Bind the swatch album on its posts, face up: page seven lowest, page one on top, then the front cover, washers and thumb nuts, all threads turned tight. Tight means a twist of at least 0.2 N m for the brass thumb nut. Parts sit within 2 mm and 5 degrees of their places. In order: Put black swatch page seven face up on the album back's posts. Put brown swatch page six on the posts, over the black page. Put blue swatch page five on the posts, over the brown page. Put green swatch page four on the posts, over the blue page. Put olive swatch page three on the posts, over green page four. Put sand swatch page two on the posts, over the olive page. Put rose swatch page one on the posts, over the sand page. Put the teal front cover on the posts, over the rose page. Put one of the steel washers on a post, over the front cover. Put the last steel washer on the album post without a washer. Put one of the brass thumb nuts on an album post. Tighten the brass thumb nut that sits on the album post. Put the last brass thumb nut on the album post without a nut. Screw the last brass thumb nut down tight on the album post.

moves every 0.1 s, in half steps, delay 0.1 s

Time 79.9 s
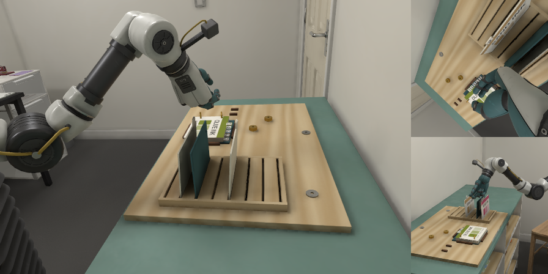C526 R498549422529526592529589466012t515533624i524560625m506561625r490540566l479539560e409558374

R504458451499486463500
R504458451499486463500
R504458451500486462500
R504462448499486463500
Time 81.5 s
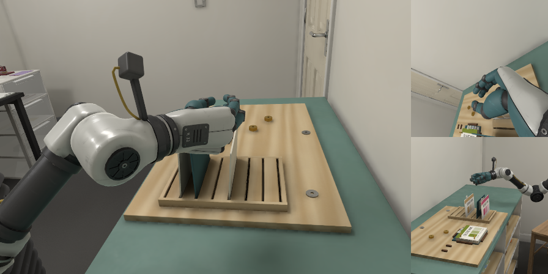C526 R501544369518503598598513482012t515533624i524560625m506561625r490540566l479539560e399578311

R502562463501498486500
R502582482
R502598493503500503500
R501594499502500509500
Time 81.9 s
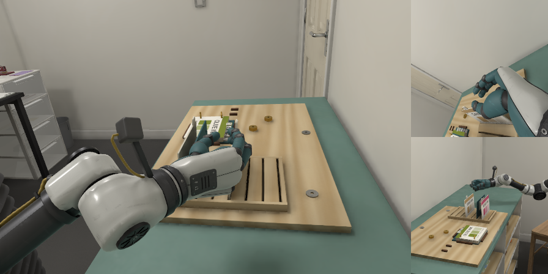C526 R502558362516501599599504484012t515533624i524560625m506561625r490540566l479539560e393578301

R500574500
R499548501501500504500
R499522501
R497504503499500501500
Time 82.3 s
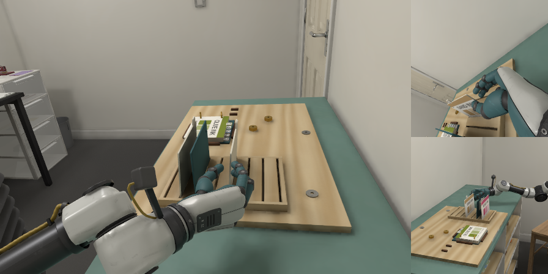C526 R503573362516500599598508484012t515533624i524560625m506561625r490540566l479539560e391581303

hold
hold
R501498510
R503498519
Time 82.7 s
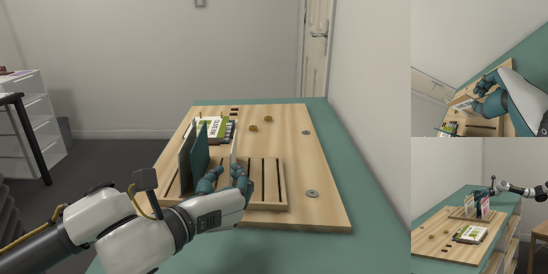C526 R503573362516501599598509484012t515533624i524560625m506561625r490540566l479539560e391581303

R504498529
R504496531501500499500
R501496528
R500496521
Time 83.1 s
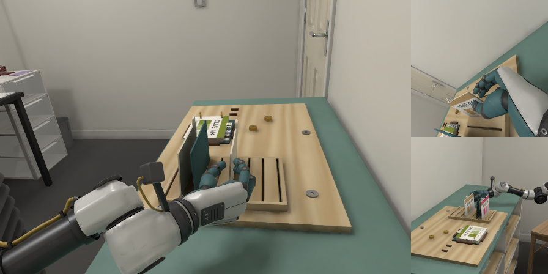C526 R504574367516500599598508484012t515533624i524560625m506561625r490540566l479539560e392582308

hold
R498496504
hold
Rt500504500i500496500m500495500
hold
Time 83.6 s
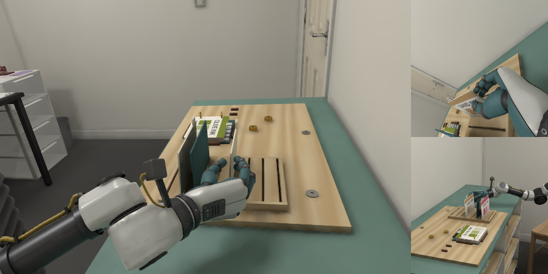C526 R504574369516500599598508484011t515534624i524559625m506560625r490540566l479539560e393583311

Rt500504500i500496500m500495500
Rt500504500i500496500m500495500
Rt500504500i500496500m500495500
Rt500502500i500495500m500499500
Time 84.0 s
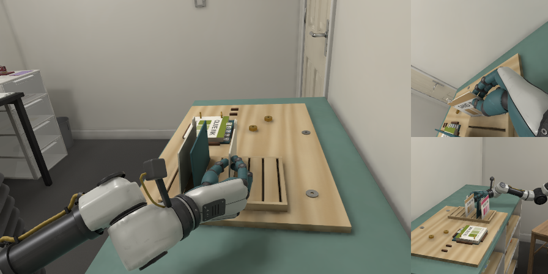C526 R504574369516500599598508484002t515538624i524555625m506554626r490540566l479539560e393583311

Rt501507498i499498499m499497498l500500499
Rt502520491i498493496m499491494r500501498l500501498
Rt504531484i497487493m499485491r500500497l501500497
Rt505532483i496485493m499484491r500500497l501501497
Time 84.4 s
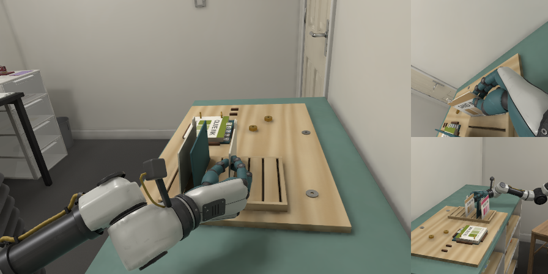C526 R504574369516500599598508484000t515540624i524553625m506553625r490540565l479539558e393583311

R499492501i496485493m500484491r500500497
R499484501t505530484r500500497l501500498
R500468500r500500497l500500498
R499444499499500499500r500500497l500500498
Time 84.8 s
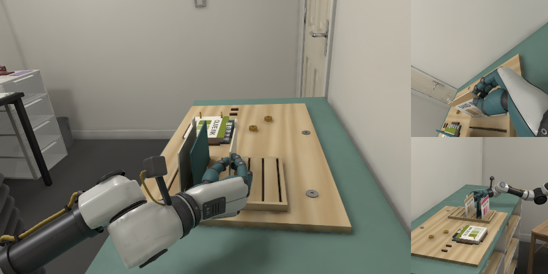C526 R505571369516500599598508484000t515540624i526552624m505553625r490540560l479540555e393583311

R497422500499500496500
R496404501500500494500r500501498l500501498
R493392504499500493500
R490384504499500493500
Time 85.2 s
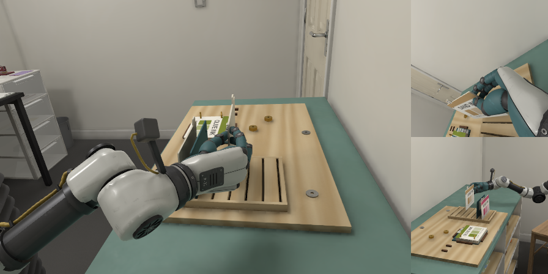C526 R505556369517500599598506483000t515541624i526552624m505553625r490541558l479540553e395581310

R490392507r499501499l500501499
R491406514500500500500
R492428529500502508500
R491458543500502521500r500501499l500500499
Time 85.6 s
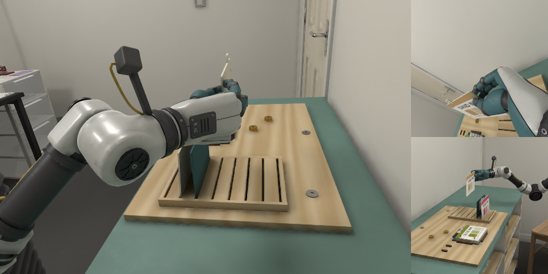C526 R503536371517501599598504483000t515541624i526552624m505553625r490541557l478542552e401576311

R490482555501504531500
R491496562500506535500
R491502565501506537500
R493502563501506537500
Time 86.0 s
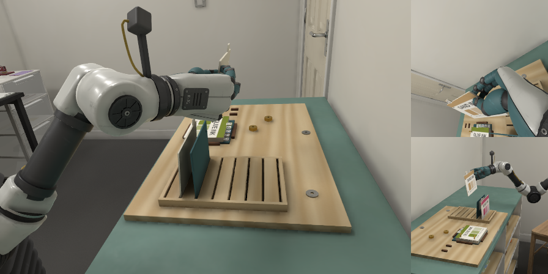C526 R502533382520505598594526480000t515541624i526552624m505553625r490542556l478541551e406576325

R493502563500506538500i493485492r500501499
R493502563500506538500
R491502565501506540500
R493504563501506540500
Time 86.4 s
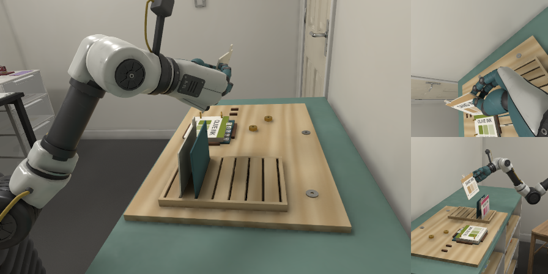C526 R501535395522510597583551476000t515540624i528550624m506553625r490543556l478541551e409573344

R493506563500504538500t505532483i492487493
R493512563500504538500
R491520565500506538500
R493528563501506537500
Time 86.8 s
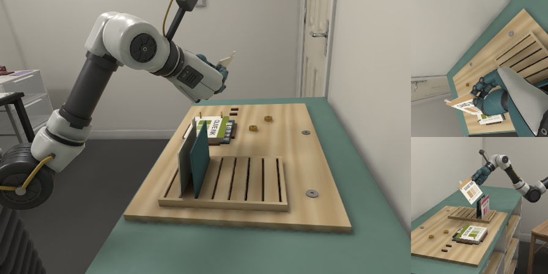C526 R500538410522517596561574473000t515540624i527550624m506553625r490543556l478541551e411564363

R493534566501506540500
R494534565500506538500
R494532565501506537500i492485493
R494534562501506537500
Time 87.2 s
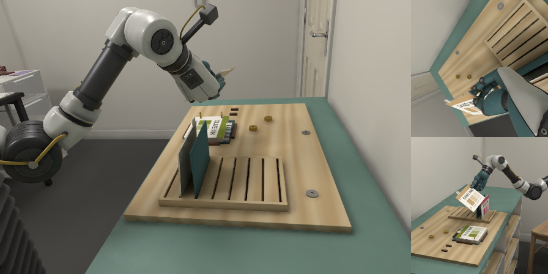C526 R499546423521522595537588472000t515540624i526551624m506553625r490543556l478541551e411557372

R493534563500506538500
R493534563501506540500
R493536561501506537500
R496538555501504534500
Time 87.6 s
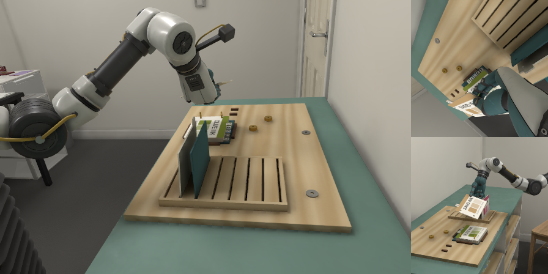C526 R498554435518526595513595471000t514540624i524551625m505553625r490543556l478541551e413550376

R495542545500504527500
R494548529501504518500
R495556515501502510500
R497554506
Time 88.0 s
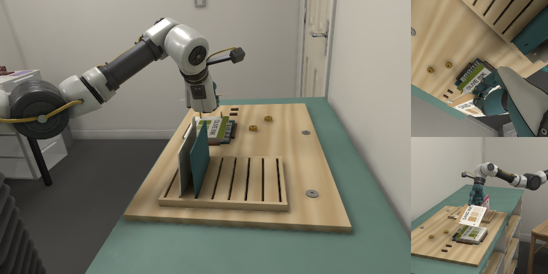C526 R498565443516529594495596472000t514540624i524551625m505553625r490543556l478541551e415541379

R497548500
R497532500
R497518500
R494506500
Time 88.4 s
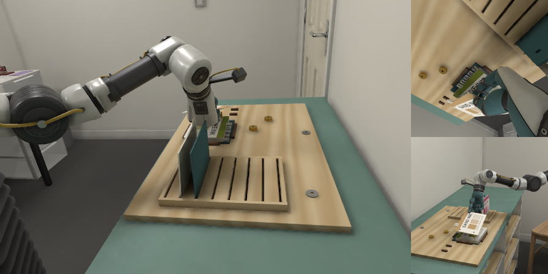C526 R498573443516529595495596472000t514540624i524551625m505553625r490543556l478541551e414543378

hold
hold
hold
R494500500500502506500
R493504498500504508500
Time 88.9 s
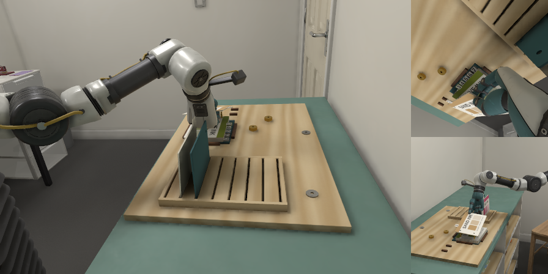C526 R498574443516529594495596472000t514540624i524551625m505553625r490543556l478541551e414544378

R493506498501506510500
R492508500501504510500
R492510500
R494510500499500501500
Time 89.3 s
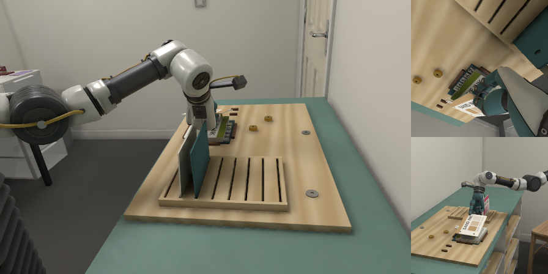C526 R497576443517530594488595472000t514540624i524551625m505553625r490543556l478541551e415543378

R496512501
R496508504
R496504501
R496498501
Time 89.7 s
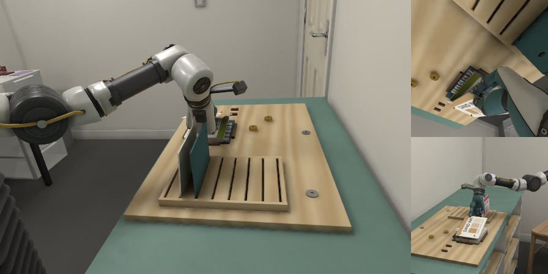C526 R497579443517530594487595472000t514540624i524551625m505553625r490543556l478541551e415543378

hold
hold
Rt503517493i497492496m500491495
Rt500501500i500499500m500499500
Rt500498500i501502500m500502500
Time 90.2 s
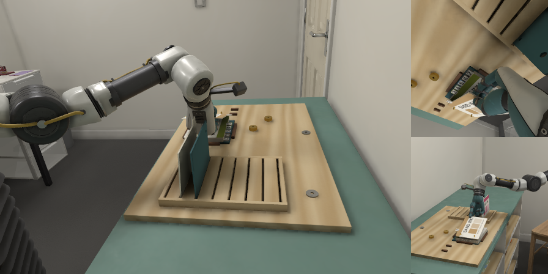C526 R497579443517530594487595472000t514540624i523552625m506553625r490543556l478541551e414543378

Rt500497500i501504500m499504500
Rt500496500i500507500m500506500r500499502l500499501
Rt501496500r500498506l501498505
Rr500499504l501499504
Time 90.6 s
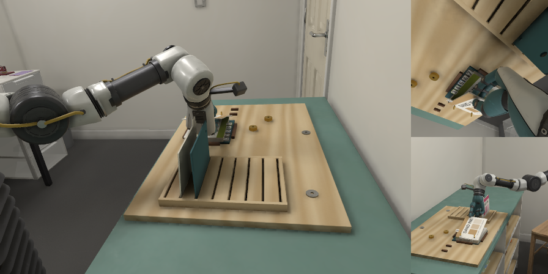C526 R497579443517530594487595472006t514536624i524556625m505558625r490543556l478541551e414543378

Rr500497504
R497498500499502501500i500501500r500498504l500499504
R496500498496502501500
R494502497491504502500l500500504
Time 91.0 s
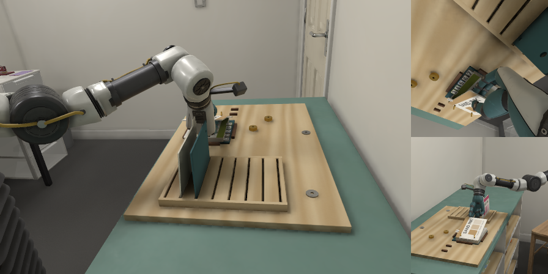C526 R497579443517531594486595471012t515533624i524560625m506561626r490539562l478540556e415543378

R493508495484508503500r500501502
R493512493479512503500
R493516493474514504500l501500500
R492516488477514505500
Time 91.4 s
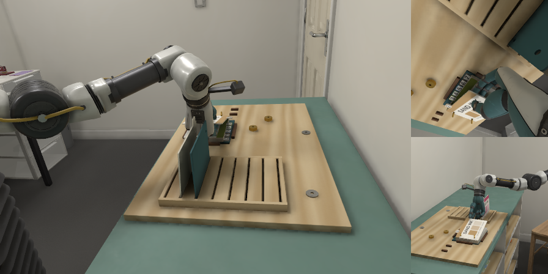C526 R497583442522542588482590461012t515533624i524560625m506561626r490540565l478539560e414539381

R491508484481512503500
R491498481489508502500
R492476485
R495454494503500500500
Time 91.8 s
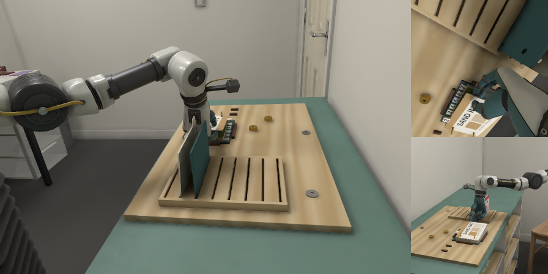C526 R496585439527552581477585453012t515533624i524560625m506561626r490540566l479539560e413539382

R497430506509500498500m501500499
R498416507515498492500m501500500
R496414501519496488500
R491422487518494481500
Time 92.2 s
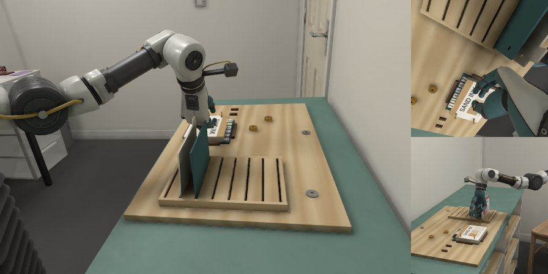C526 R496572439528547584479588457012t515533624i524560625m506560625r490540566l479539560e413541382

R489434473513490472500
R486448461507488466500
R485454457503486465500
R484458455499486463500
